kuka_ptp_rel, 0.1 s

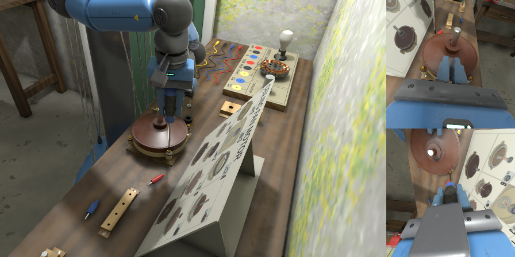R joints -32 23 81 0 -104 -124, 498 44 996, 0 0 -100, 41 91 0, 30. L joints 2 -26 92 71 -42 87, 371 86 883, 62 -61 -49, -70 -72 0, 13. Torso joints 832. Base. Camera 997 -141 1395, -68 34 -65, 39 92 8

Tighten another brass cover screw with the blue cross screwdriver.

R: GRIP(0.0)
